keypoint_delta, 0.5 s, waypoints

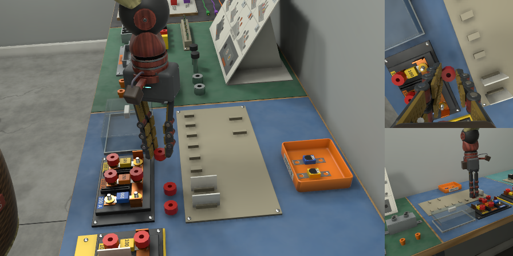R -87 507 663, 0 100 0, 97 0 -26, 23. Camera 583, -2 57 82, 100 4 0

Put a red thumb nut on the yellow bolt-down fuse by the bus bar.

R467494510512499464487499538
